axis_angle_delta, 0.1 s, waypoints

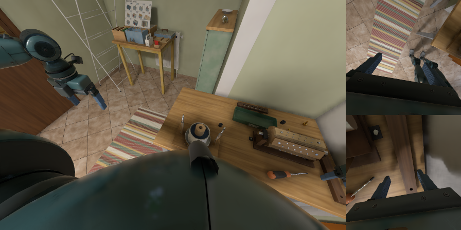R 329 -693 34, -2 -7 -100, -18 -98 7, 72. L 349 394 302, 0 0 -100, 0 -100 0, 110. Base. Camera 104 14 629, 61 12 -79, 19 -98 0

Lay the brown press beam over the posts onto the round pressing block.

right position: 0.0 -0.1 -1.6; rotation: -0.75 0.24 0.62 0.3
left position: 0.0 0.0 0.0
base: 0.0 0.0 0.0
